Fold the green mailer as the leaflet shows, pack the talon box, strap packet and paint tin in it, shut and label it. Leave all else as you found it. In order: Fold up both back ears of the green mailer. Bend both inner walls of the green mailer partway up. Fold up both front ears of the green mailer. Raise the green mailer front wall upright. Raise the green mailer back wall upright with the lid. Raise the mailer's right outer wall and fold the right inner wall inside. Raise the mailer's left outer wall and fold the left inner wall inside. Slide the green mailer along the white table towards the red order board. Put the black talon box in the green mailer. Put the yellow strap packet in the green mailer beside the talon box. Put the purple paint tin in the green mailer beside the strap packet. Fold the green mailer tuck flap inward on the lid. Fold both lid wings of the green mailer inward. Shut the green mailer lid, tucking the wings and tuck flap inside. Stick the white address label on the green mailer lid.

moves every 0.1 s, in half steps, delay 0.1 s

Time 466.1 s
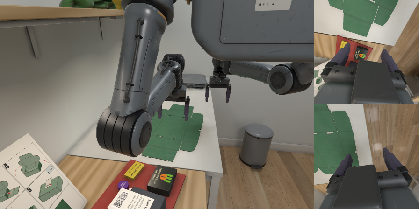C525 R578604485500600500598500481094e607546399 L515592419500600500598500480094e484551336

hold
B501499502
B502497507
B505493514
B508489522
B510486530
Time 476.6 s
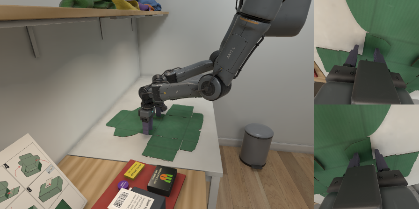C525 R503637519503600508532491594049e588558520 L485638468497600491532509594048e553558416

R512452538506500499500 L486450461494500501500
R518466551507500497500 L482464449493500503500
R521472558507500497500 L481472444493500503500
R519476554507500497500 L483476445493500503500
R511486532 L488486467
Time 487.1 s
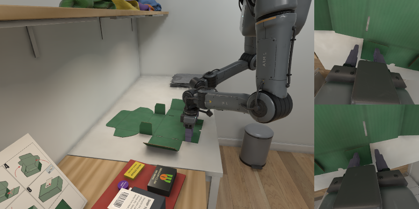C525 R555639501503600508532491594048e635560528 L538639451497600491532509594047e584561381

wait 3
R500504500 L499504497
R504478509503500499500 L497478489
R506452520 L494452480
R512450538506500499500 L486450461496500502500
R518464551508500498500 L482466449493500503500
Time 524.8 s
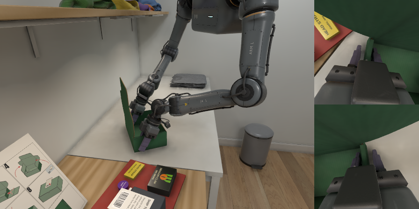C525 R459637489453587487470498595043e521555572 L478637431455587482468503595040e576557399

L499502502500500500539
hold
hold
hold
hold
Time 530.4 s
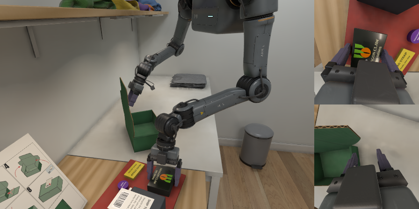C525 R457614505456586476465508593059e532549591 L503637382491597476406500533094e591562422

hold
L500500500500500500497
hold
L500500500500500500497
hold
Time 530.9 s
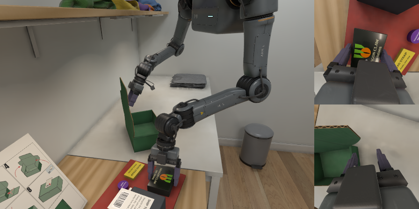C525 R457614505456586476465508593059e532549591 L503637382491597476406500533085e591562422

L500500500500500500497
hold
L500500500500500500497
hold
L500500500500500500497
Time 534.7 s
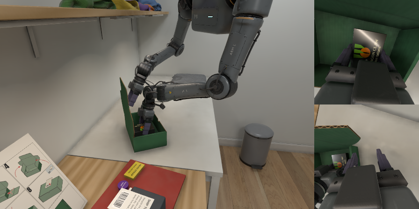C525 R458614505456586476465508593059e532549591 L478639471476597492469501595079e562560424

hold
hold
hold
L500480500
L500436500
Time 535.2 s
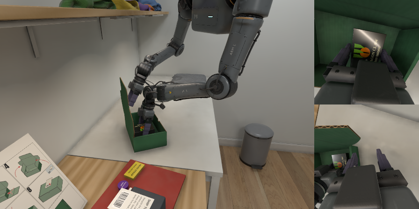C525 R458614505456586476465508593059e532549591 L478637472476597492470501595089e562560424

L501402498
L502394492
L509406475499494502500
L518434441497480505500
L530462410493470507500
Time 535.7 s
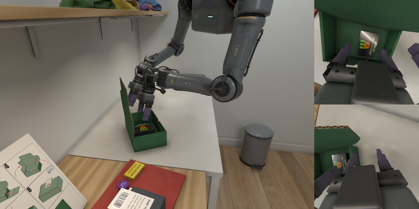C525 R457614506456586476465508593059e532549591 L480612465474596489463500593089e566560415

L535482397492466509500
L536494393493464512500
L536498393493464512500
L534498392492464509500
L531498392492464509500
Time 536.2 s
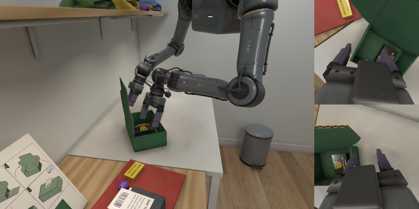C525 R458614505456586476465508593059e532549591 L490610436471592473434501576089e573553391

L516500395496466507500
L489502399502472501500
L466506406509476494500
L448508414512480491500
L440516418514482490500
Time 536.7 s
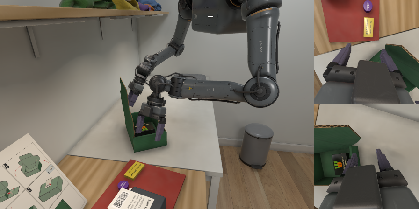C525 R458615505456586476465508593059e532549591 L487610411478593469418500557089e582554392

L440530423515482491500
L451552442512486491500
L474582470
L487580490501500498500
L497546501
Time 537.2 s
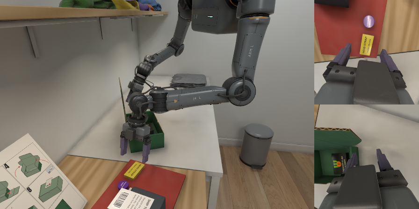C525 R458614505456586476465508593059e532549591 L476626396489597477412501547089e572561413

hold
hold
L500500500
L498510499501500503473
L498532496505502508500e508502510
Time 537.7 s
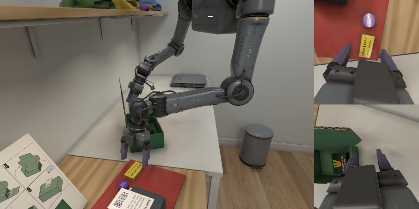C525 R457614505456586476465508593059e532549591 L475628396487596477412500547089e571561414

L499544497505502508500e508504514
L500536500e502502513
L499526502501500503500e499500506
L500520500
L503516499
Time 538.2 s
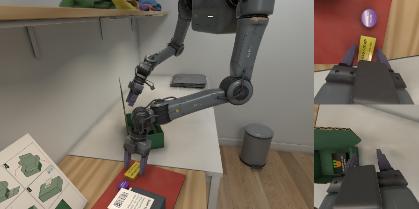C525 R457614505456586476465508593059e532549591 L475637396483596479413495548062e572561416

hold
hold
L498500499500502500497
hold
L500500500500500500500
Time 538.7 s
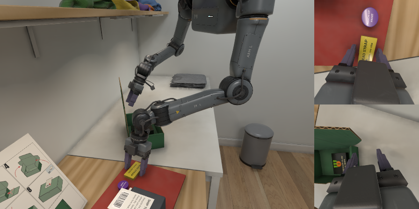C525 R457614505456586476465508593059e532549591 L475638396483596479413495549060e571561416

L500500500500500500497
hold
L500500500500500500497
hold
L500500500500500500497
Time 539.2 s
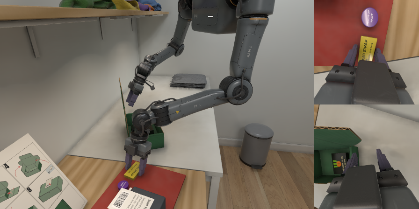C525 R457614505456586476465508593059e532549591 L475638396483596479413495549054e571561416

hold
L500500500500500500497
hold
L500500500500500500497
hold
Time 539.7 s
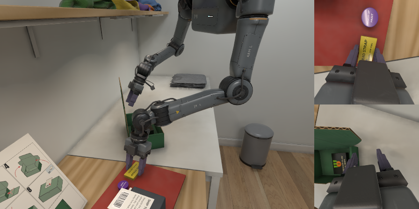C525 R457614505456586476465508593059e532549591 L475638396483596479413495549045e571561416

L500500500500500500497
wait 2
L500494500
L500454500
L502406501
L506386506
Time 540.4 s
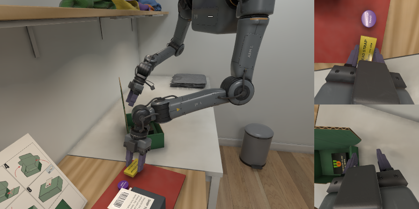C525 R457614505456586476465508593059e532549591 L475628396483596479413495549044e574561415

L516390517497502501500
L540420539489512507500
L561456566478524512500
L561484592479536511500
L542496603485542505500
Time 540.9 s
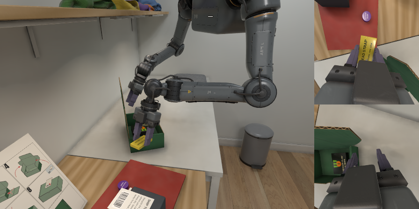C525 R458615505456586476465508593059e532549591 L486609409472592471423496563044e586556395

L503502613496550495500
L471506616504558486500
L454510620508562479500
L452518612508560479500
L463548583507544485500
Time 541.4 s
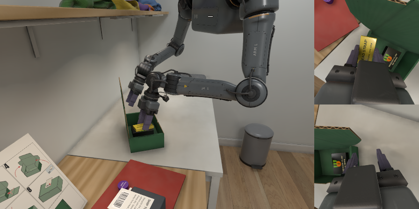C525 R458614505456586476465508593059e532549591 L481611437471595487460501592044e581559404

L477582552504524493500
L491608523502510497500
L499614506e478498501
L501584498e484498495
L501546494e494500499
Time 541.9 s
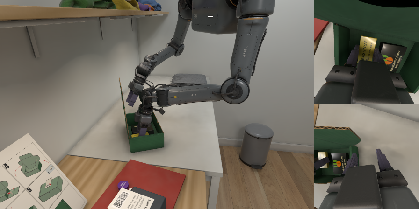C525 R457614505455586476465508593059e532549591 L477637448476597494476500597044e571562418

L499518497e497500501
L499506497499500502500e499500497
L499500497
hold
L500500500500500500510
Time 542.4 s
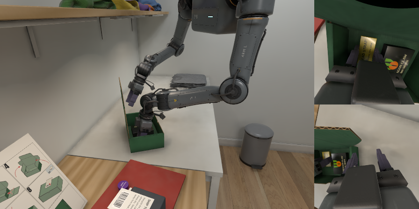C525 R458614505456586476465508593059e532549591 L477639447475597494477500597044e571562418

hold
hold
hold
L500494500
L500458500
L500414500
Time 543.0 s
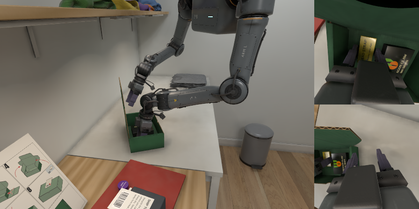C525 R457614505456586476465508593059e532549591 L477638447475597494477500597054e572562417

L502394497
L505396489
L515418460498498503500
L528444428496496510500
L537472405497496512500
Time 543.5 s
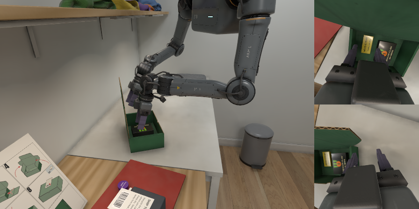C525 R457614506456586476465508593059e532549591 L478614444473596493476500597054e578562415

L539490399497498512500
L540498398497498512500
L540498398496496514500
L531498397494496513500e561486496
L516498395495496511500e535492508
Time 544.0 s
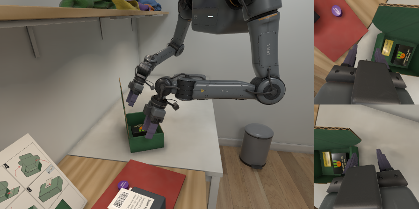C525 R457614505456586476465508593059e532549591 L489610417462592490473500596054e599559412

L482502400499498502500
L452506410502498489500
L429506421505498484500
L423508427506498483500
L426516433504498482500
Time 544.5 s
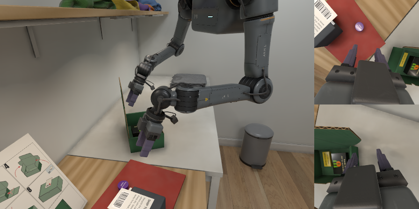C525 R457614505455586476465508593059e532549591 L480611389466593490471500596054e579562419

L431530436503498483500
L453560454502498489500
L476584478
L495566492
L501524498
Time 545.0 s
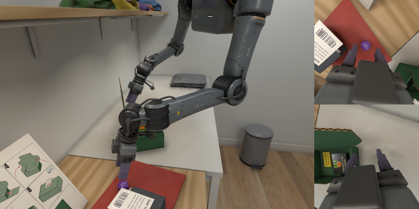C525 R458614505456586476465508593059e532549591 L467626377476597492470500595054e563558408

hold
L502502501
L500504500500500500503
L502520501
L502540501
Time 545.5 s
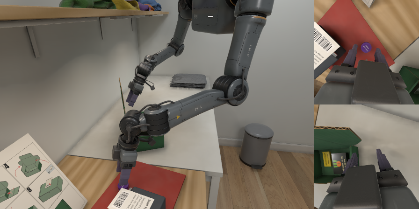C525 R458614505456586476465508593059e532549591 L467627377475597492470500595054e563558407

L504546500
L502536501
L500526500
L500520500
L500510500
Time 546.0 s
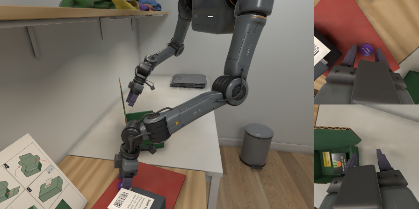C525 R457614505456586476465508593059e532549591 L467637377476597492470500595057e562557406

hold
L500500500
hold
L500500500500500500497
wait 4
L500500500500500500497
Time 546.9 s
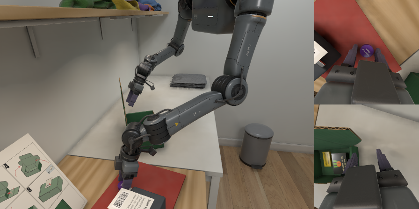C525 R457614505456586476465508593059e532549591 L467638377475597492470500595054e562557406

hold
L500500500500500500497
hold
L500500500500500500497
hold
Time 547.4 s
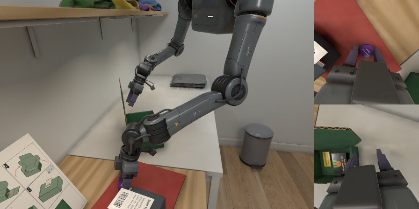C525 R457614505456586476465508593059e532549591 L467638377475597492470500595048e562557406

L500500500500500500497
hold
L500500500500500500497
hold
L500500500500500500497
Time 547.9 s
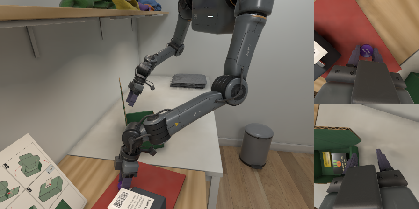C525 R457614505456586476465508593059e532549591 L467638377475597492470500595039e562557406

hold
hold
L500494500
L500454500
L499408502
L505386508
